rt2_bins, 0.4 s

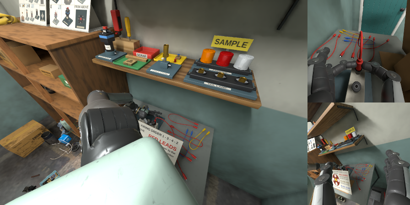R 406 -223 576, 51 86 -7, 80 -50 -34, 126, tips 0 -75 145, 23 74 147, 0 74 147, -23 74 147. L 357 526 118, 56 -74 -38, -80 -61 1, 8, tips 0 14 129, 23 -77 145, 0 -11 131, -23 -78 145. Base. Head 61 43. Camera 90 71 812, 35 64 -68, 88 -48 0

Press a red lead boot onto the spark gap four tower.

0 127 127 128 128 128 128 0 128 128 128 128 128 128 128 128 128 128 128 128 127 127 123 128 128 128 255 128 128 128 128 128 128 128 128 128 128 128 128 128 128 128 128 128
